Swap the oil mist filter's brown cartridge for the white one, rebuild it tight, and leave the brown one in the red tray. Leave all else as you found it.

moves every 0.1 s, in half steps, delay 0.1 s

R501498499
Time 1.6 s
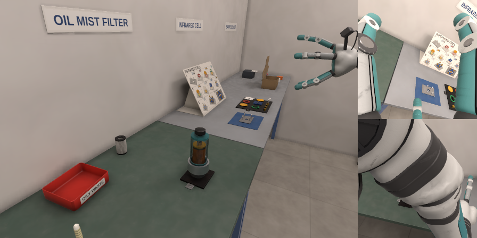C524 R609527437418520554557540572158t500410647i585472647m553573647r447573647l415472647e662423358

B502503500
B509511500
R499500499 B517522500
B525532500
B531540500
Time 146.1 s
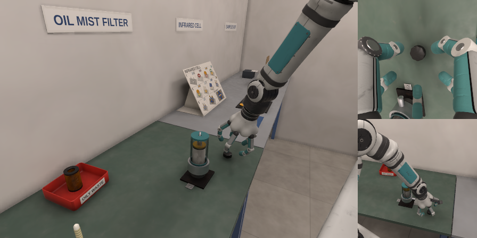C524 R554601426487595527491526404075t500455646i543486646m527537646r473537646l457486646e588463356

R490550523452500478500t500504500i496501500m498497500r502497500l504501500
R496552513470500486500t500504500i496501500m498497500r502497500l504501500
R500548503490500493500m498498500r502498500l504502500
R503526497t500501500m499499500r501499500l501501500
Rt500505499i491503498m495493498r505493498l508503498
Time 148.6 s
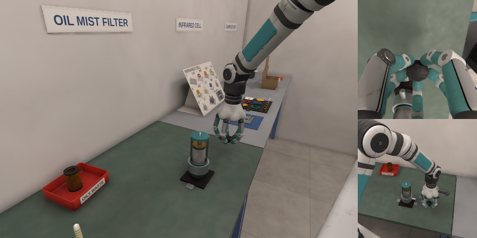C524 R548591427500600500505500400029t500478645i521493645m513519646r486519645l479493645e586463355

R454420458500472500500t500525484i467512475m479470474r521470474l534513475
R447428452500470500500m479470473
R442436445497468500500t500526483i465513473m478469471r521469472l535513473
R438446441497466500500m478468471r521468472
R435456441500466500500
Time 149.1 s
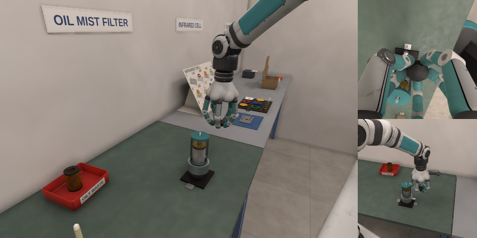C524 R534571413500600500534500406029t500479645i520493645m513519645r487519645l479493645e588458342

R435468441500466500500t500524484i468512476m480470474r520470475l532513476
R441482443499470501500t500520488i474510482m483475480r517475481l526511482
R461502462499480501500t500519489i475510483m484476481r516476482l525511483
R484518482499490501500m484475481
R498516496499496501500i474510483r516475482l526511483
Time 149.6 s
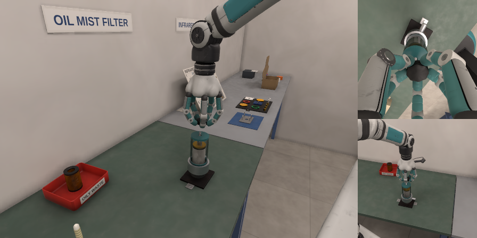C524 R519567400500600500557500418029t500479645i521493645m513519646r486519645l479493645e585457338

hold
R504498498
hold
hold
R503504506
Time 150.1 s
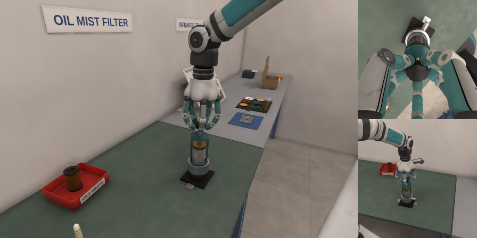C524 R519568399500600500558500418029t500479645i521493645m513519646r486519645l479493645e585457339

R505510507500504500500
R504512504500514500500i475511483l525512483
R503508500500526500500
R503506500500546500500
R503506500500564500500
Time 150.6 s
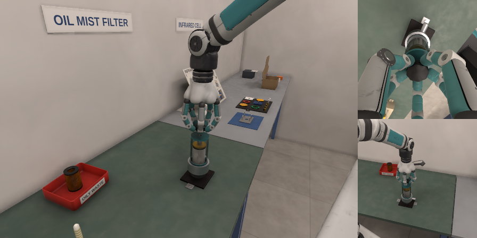C524 R519571400500600500544500410029t500479645i521493645m513519646r486519645l479493645e584458340

R503508500500574500500t500521487i471512480m482472477r518472478l529512480
R503510500500582500500t500524485i468513476m480470474r520469474l532513476
R503510500500592500500t500527482i465514472m478467469r521467470l535514472
R500510500500600500500
R500510500500604500500i465515472m477468470
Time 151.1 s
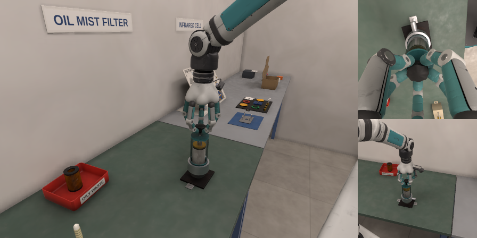C524 R519571400500600500469500405028t500479645i520492645m514518645r488519645l479494645e583458340

R500510500500604500500i465516471m476468469r520466470l535514472
R501510499500604500500
R503510500500604500500t500528481l536514471
R503510500500606500500
R501510499500606500500m477466468r521466469
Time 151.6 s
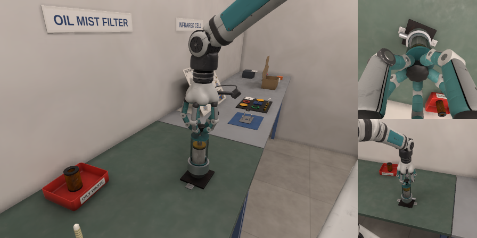C524 R519571401500600500403500474028t500479645i520493645m513518645r487519645l479493645e584458340

R501510499499604501500
R503510500497604500500i464516470l536515470
R503510500499604499500
R503510500500604500500
R501510499500606500500
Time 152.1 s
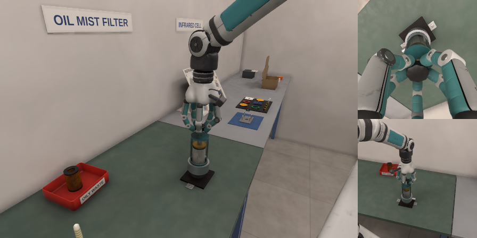C524 R519571401500600500425500567028t500479645i520493645m513518645r487519645l479493645e583458340

R503510500500606500500
R503510500500604500500
R503510500500604500500t500528481m477466467r522465468l537516470
R503510500499604499500
R503510500499604499500
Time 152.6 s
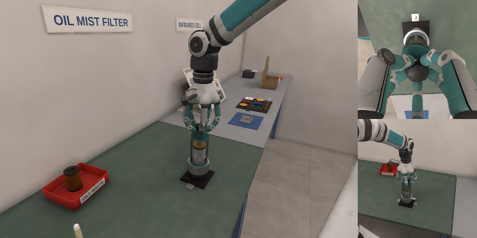C524 R519571401500600500515500599028t500479645i520493645m513518645r487519645l479493645e583458340

R503510500500606500500
R503510500500606500500
R504510498500604500500
R504512498500604500500
R501512499500604500500
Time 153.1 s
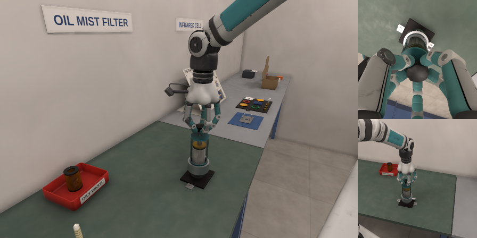C524 R519571401500600500591500541028t500479645i520493645m513518645r487519645l479493645e583458340

R501510499500606500500
R503512500500606500500
R503512500500598500500
R503510500500560500500
Ri464517470m477465467r521465468l536517470
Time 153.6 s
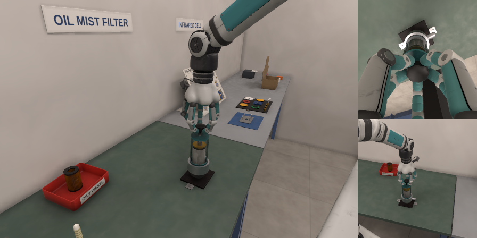C524 R519571401500600500587500451028t500479645i520493645m513518645r487519645l479493645e583458340

R501512499499504499500
hold
hold
R503502497500496500500
R503496497500492500500
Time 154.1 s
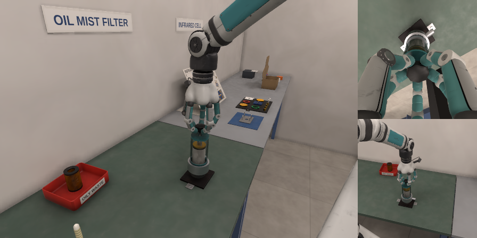C524 R519571401500600500585500448028t500479645i520494645m513519645r487519645l479493645e583458340

R503492497500482500500
R503492494499468501500
R503494494500440503500
R504496498501412501500
R503498500500402500500
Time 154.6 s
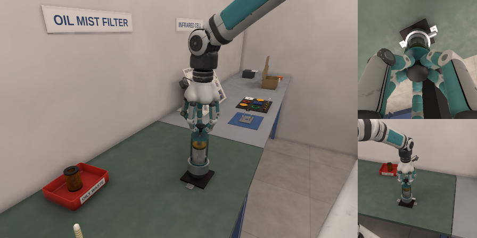C524 R519570400500600500599500483028t500479645i520494645m513519645r486519645l479493645e584458339

R503498500500400500500
R503498500500398500500
R503498500500398500500
R503498500500398500500
R503498500500398500500
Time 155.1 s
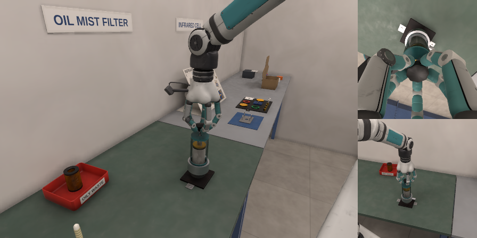C524 R519570400500600500570500572028t500479645i520494645m513519645r486519645l479493645e584458339

R503498500500398500500
R503500500499400501500i465517471m478465467
R503500500499400501500
R503498500500398500500
R503498500500398500500
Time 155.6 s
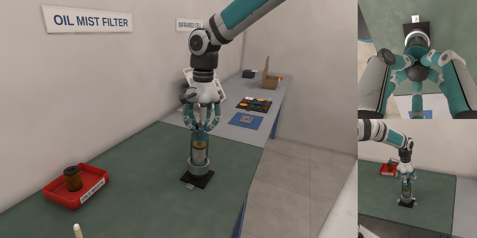C524 R519570400500600500481500598028t500479645i521494645m513519645r486519645l479493645e584458339

R503498500500398500500
R503498500500398500500m478464466l535518470
R503498500500398500500
R503498500500400500500
R503498500500400500500
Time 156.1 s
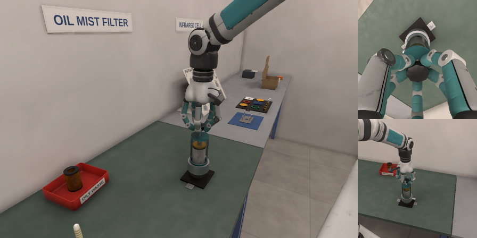C524 R519570400500600500408500539028t500479645i521494645m513519645r486519645l479493645e584458339

R503498500499398501500
R503498500499398501500
R503500500501398501500
R503498500501398501500
R503498500500398500500
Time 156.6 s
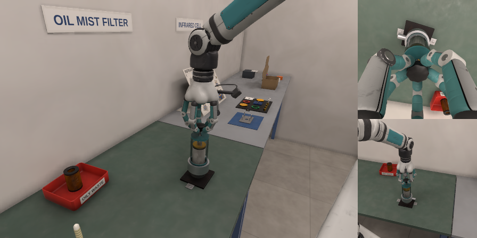C524 R519570400500600500416500446028t500479645i521494645m513519645r486519645l479493645e584458339

R503498500500398500500
R503498500500398500500
R503498500500400500500
R503498500501400501500
R503498500501398501500
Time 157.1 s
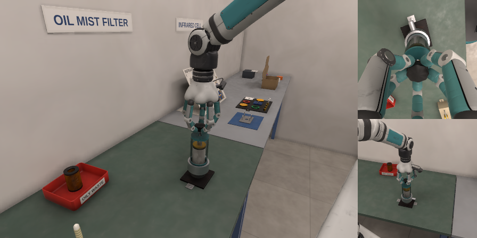C524 R519570400500600500497500400028t500479645i521494645m513519645r486519645l479493645e584458339

R504498498500398500500
R503498500500426500500
R503498500500468500500
hold
hold
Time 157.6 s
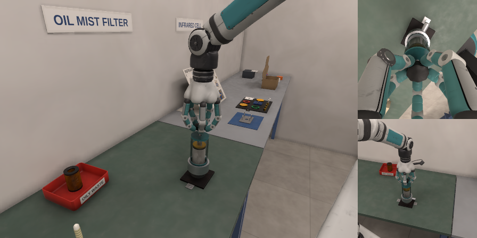C524 R519570400500600500557500418028t500479645i521494645m513519645r486519645l479493645e584458339

R503502500499500501500
R503506500499502501500
R503508500500512500500
R503506500500524500500
R501506499500546500500
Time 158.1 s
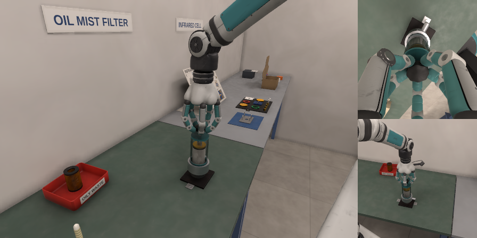C524 R519571400500600500552500414028t500479645i521494645m513518645r486519645l479493645e584458340

R501508499500564500500t500524485i468516475m480466470r519467472l532518475
R503506500500574500500t500522487i471515479m482469474r517469476l528517479
R503504497500582500500t500525485i468516475m480466470r520466471l532518475
R503502497500592500500t500527482i465517471m478464465r522464466l535518470
R501502499500600500500
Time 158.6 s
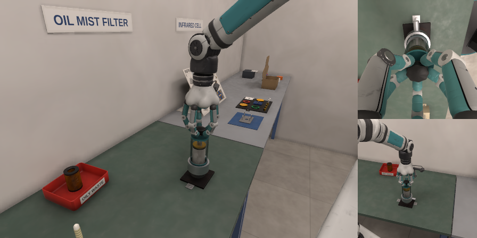C524 R519573400500600500487500401028t500479645i521493645m514518645r487519645l478494645e583458340

R501502499500602500500i466517472m478465467r521465468l534518471
R501502499500604500500t500526483m478466468r520465469l534517472
R501502499499604501500
R501502499499604501500
R500502500500604500500i467518473r520465468
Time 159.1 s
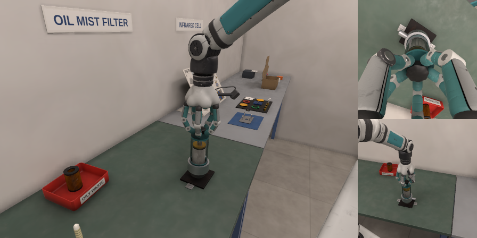C524 R519573400500600500410500456028t500479645i520493645m514518645r487519645l478494645e583458340

R500502500500604500500
R500502500500604500500
R500502500500604500500
R501502501500604500500
R501502501500604500500
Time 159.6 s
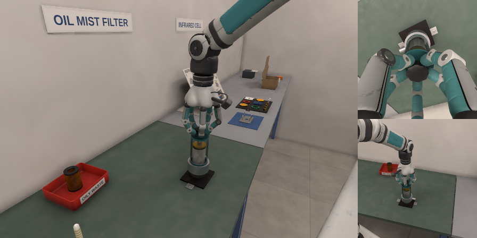C524 R519573399500600500414500551028t500479645i520493645m513518645r487519645l478494645e583458340

R501502501500604500500
R501502501500604500500
R501502501500604500500
R501502501500604500500
R503502503500604500500
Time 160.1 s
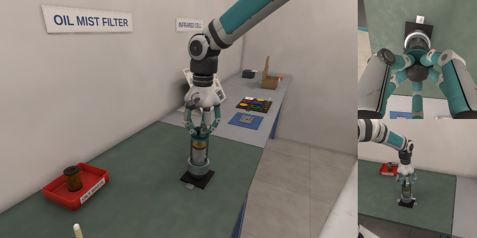C524 R519573399500600500496500600028t500479645i520493645m513518645r487519645l478494645e583458340

R504502501500604500500
R504502501500604500500
R504502501500604500500
R504502501500604500500
R504502501500604500500r520465469l534516472
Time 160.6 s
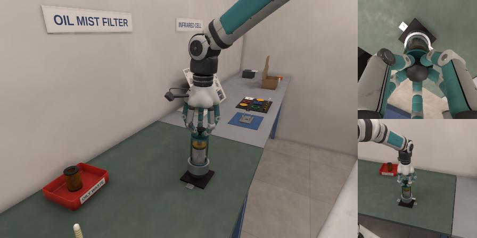C524 R519573400499600500582500558028t500479645i520493645m513518645r487519645l478494645e583458340

R503502500499604499500
R504502498499604499500
R504502498500604500500
R504502498500596500500
R504502498500558500500
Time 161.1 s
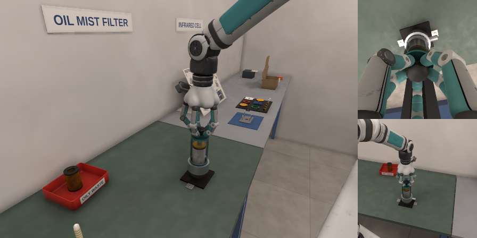C524 R519573400500600500593500464028t500479645i521494645m513518645r486519645l479494645e583458340

R504502498500520500500
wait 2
Rt500520488i473511482m482473478r517472478l528512481
Rt500507496i490506495m493490494r506489494l510505495
R504502498500496500500t500499500i500501500m500499500r500500501l500501500
Ri500501500m501500500r499500500l500501500
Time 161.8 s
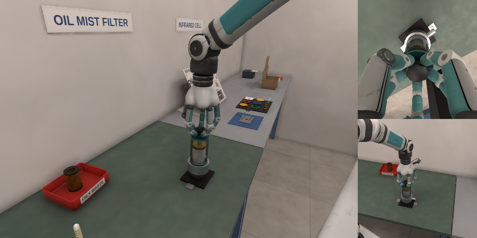C524 R519573400500600501586500448030t500478645i521493646m513519645r486519645l478493646e583458340

R504504498499492499500i500500499r500500499l500501500
R504504498497484500500t500500499i500500499m500500499r500500499l500501499
R504502498499450501500t500498499i502500499m501502499r499502499l498500499
R504500498500414500500t500494500i506499500m503504500r497505500l495499499
R503498500500398500500t500493501i507498501m504505501r496505501l493499500
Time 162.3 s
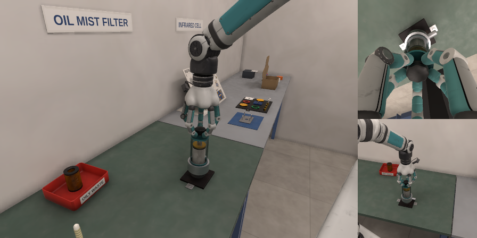C524 R519574400500600500597500474035t500475645i524493645m515521645r485521645l476492645e583458340

R503498500500396500500t500494501i505498501m503503501r498503501l496499501
R503498500501396501500t500498501i502499501r499501501
R503496500500396500500
R503496500500398500500
R503498500499398501500
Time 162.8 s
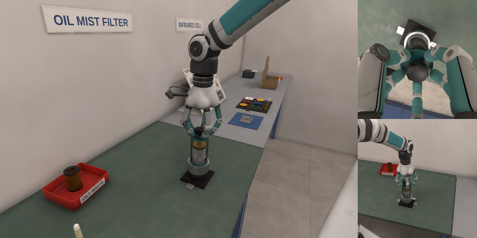C524 R519573400500600500574500567046t500469646i530491646m518525646r482525646l471491646e583458340

R503498500499396501500
R503496500500396500500
R503496500500398500500
R503498500500398500500
R503498500500396500500
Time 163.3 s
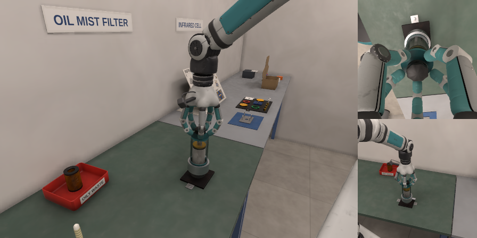C524 R519573400500600500486500599046t500469646i529491646m518525646r482525646l471491646e583458340

R503498500500396500500
R503496500500398500500
R503496500500398500500
R501498499499396501500
R503498500499396501500
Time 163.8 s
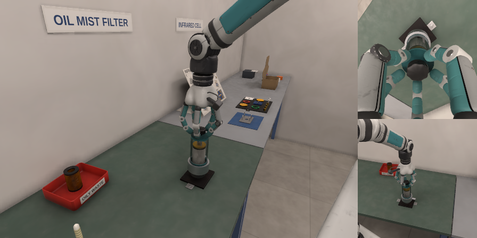C524 R519573400500600500409500542046t500469646i529491646m518525646r482525646l471491646e583458340

R503498500501398501500
R503496500501398501500
R503496500500396500500
R503498500500396500500
R503498500500396500500
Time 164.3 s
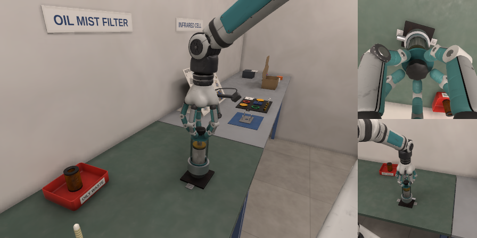C524 R519572400500600500415500447046t500469646i529491646m518525646r482525646l471491646e583458340

R503496500500398500500
R503496500500398500500
R503498500501396501500
R503498500501396501500
R503496500500398500500
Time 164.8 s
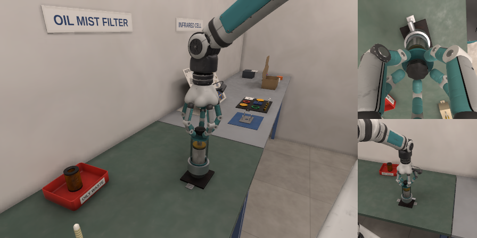C524 R519572400500600500497500400046t500469646i529491646m518525646r482525646l471491646e583458340

R503496500500398500500
R503498500500424500500
R503498500500466500500
hold
hold
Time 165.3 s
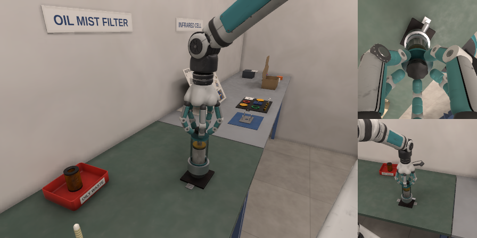C524 R519572400500600500558500418046t500469646i529491646m518525646r482525646l471491646e583458340

Rt500502500i498500500m500500501r501499500l501500500
R503498500499504501500t500505500i496501500m497497500r503496500l504501500
R503498500499506501500i496501500m495494500r505494500l507502500
R503498500500514500500t500505500i496501500m497496500r503497500l504501500
R503498500500548500500t500505500i496501500m498496500r503496500l504501500
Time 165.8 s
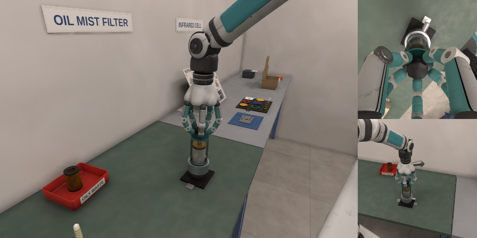C524 R519572400500600500553500415035t500474646i526492646m515521646r485521646l476492646e583458340

R503498500500586500500i496502500m498497500r502497500l504501500
R503498500500602500500t500504498i494502497m495494497r503494497l506502498
R503500500500602500500t500517491i478507487m485480486r514480486l522507487
R503500500500602500500t500526483i466511475m478471474r521471474l534511475
R503498500500604500500t500526483m478471474r521471475l533510475
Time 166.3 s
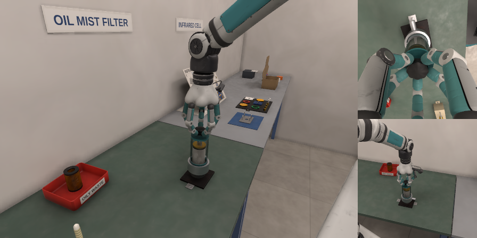C524 R519572400500600500466500406030t500477646i522493645m514518646r487518645l478493645e583458340

R503496500500604500500t500527482i466511474m477470472r521470473l534511473
R503496500500604500500t500529480i463512471m476468469r523468470l537511470
R503496500500604500500i462512469m475467467r523467468l538511469
R503496500500604500500t500530479
R503496500500604500500m475467466r524467467l538512468
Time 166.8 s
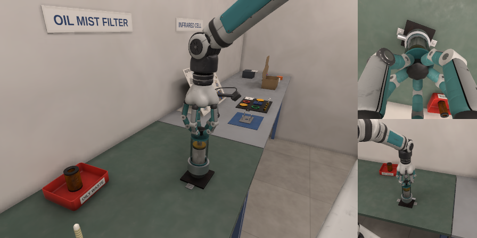C524 R519572400500600500403500478029t500478645i522494645m513518645r487518645l479493645e583458340

R503496500500602500500
R503496500500602500500
R503496500500604500500i462511469
R503496500500604500500
R503496500500604500500
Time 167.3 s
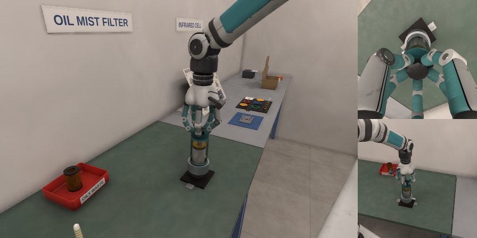C524 R519572400500600500428500569029t500478645i522493645m513518645r487518645l479494645e583458340

R503496500500604500500
R503496500500604500500
R503496500500604500500
R503496500500604500500
R503496500500602500500
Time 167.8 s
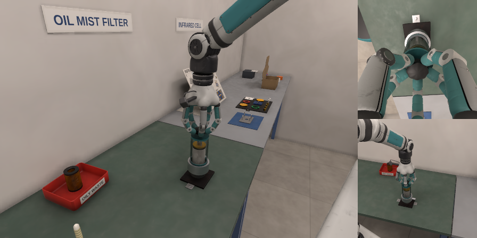C524 R519572400500600500518500598029t500478645i522493645m513518645r487518645l479494645e583458340

R503496500500602500500
R503496500500604500500
R503496500500604500500
R503496500500604500500
R503496500500604500500
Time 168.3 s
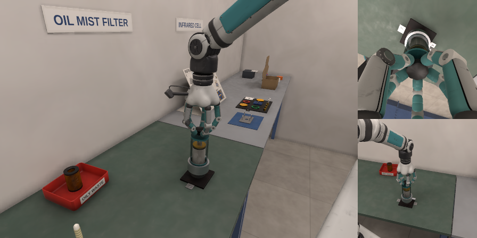C524 R519572400500600500592500539029t500478645i522493645m513518645r487518645l479494645e583458340

R503496500500604500500
R503496500500604500500
R503496500500602500500
R503496500500576500500
R503496500500534500500
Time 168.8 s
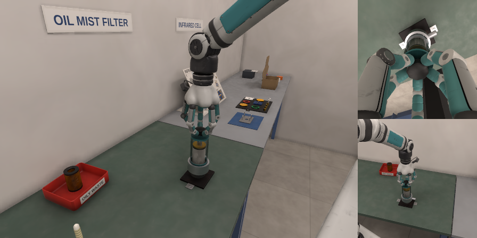C524 R519572400500600500587500451029t500478645i522493645m513518645r487518645l479494645e583458340

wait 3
Ri462510470m474467466
hold
R503494500
hold
hold
Rt500522486i471507481m480475479r519475479l529509480
R503494500500498500500t500507497i491502496m493492496r506492496l510503496
Rt500499500i500500501m500500501r500500501l500500501
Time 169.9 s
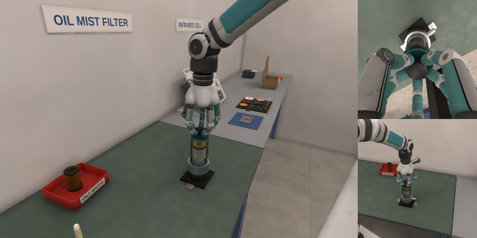C524 R519572400500600500586500449030t500477646i522493645m513519646r487519646l478493646e583458340

R503496500500498500500i501500500m500500499r500501500l500500499
R503496500500494500500t500500499m500500499r500500499l500500499
R503498500500486500500t500500499i500500499m500500499r500500499l500500499
R503498500501452501500t500498499i502499499m501502499r499502499l498500499
R503498500499414501500t500495500i505498500m503504500r497504500l495499500
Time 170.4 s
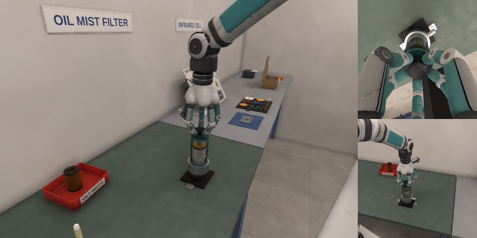C524 R519572400500600500594500466035t500475645i524493645m515521646r485521646l476492646e583458340

R503498500500400500500t500495501i505498501m504505500r497505500l494499500
R503500500500398500500m503503501r498503501l496499501
R503498500500396500500l498499501
R503498500500396500500
R503498500499398501500t500499500
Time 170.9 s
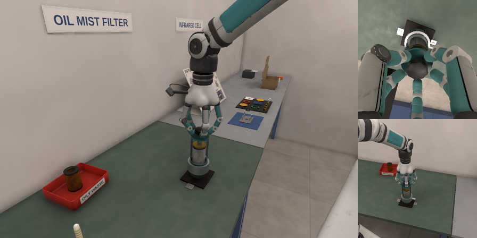C524 R519572400500600500581500559045t500470646i529491646m518525647r482525647l470491646e583458340

R503498500499398501500
R503498500500396500500
R503498500500396500500
R503498500500396500500
R503498500500398500500
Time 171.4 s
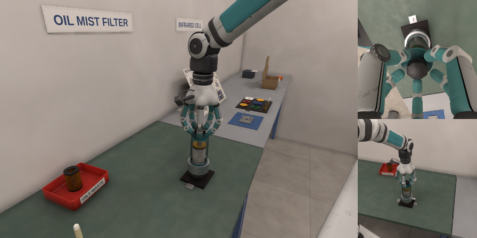C524 R519572400500600500495500600046t500469646i529491646m518525647r482525647l470491647e583458340

R503498500500398500500
R503498500499396501500
R503498500499396501500
R503498500500398500500
R503498500501398501500
